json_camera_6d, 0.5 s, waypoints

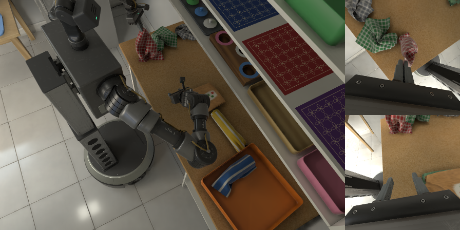R 13 -120 1384, -33 -23 92, 89 -40 22, 51. L -182 -505 1502, 26 52 81, -34 84 -43, 2. Base. Camera 2175, 2 -44 -90
{"right": {"position": [0.013, -0.120, 1.384], "rotation": [-0.321, -0.886, -0.334, 0.887, -0.405, 0.222], "gripper": 0.051}, "left": {"position": [-0.182, -0.505, 1.502], "rotation": [0.901, 0.167, -0.400, -0.345, 0.836, -0.426], "gripper": 0.002}, "base": [0.000, 0.000, 0.000]}

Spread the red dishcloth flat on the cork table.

{"right": {"position": [0.011, -0.126, 1.386], "rotation": [-0.288, -0.862, -0.417, 0.887, -0.404, 0.224], "gripper": 0.055}, "left": {"position": [-0.145, -0.505, 1.428], "rotation": [0.790, 0.341, -0.509, -0.563, 0.733, -0.382], "gripper": 0.000}, "base": [0.000, 0.000, 0.000]}
